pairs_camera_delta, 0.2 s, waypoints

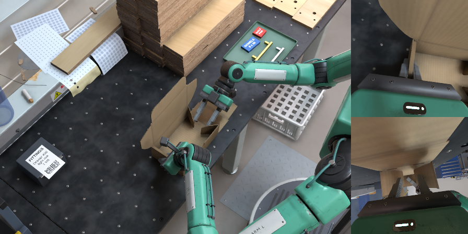R 96 15 1661, -52 85 7, 79 51 -34, 43. L -41 145 1595, -50 10 86, 60 -68 43, 9. Base. Camera 2308, -2 -54 -84

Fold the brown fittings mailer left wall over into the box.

R: position x=+28 y=-35 z=+15 rotation rx=-2.6 ry=-1.8 rz=+1.4 grip=-7 | L: position x=+0 y=+1 z=+2 rotation rx=+0.5 ry=-0.5 rz=-0.1 grip=-9 | base forward=+0 left=+1 turn_left=+0.0
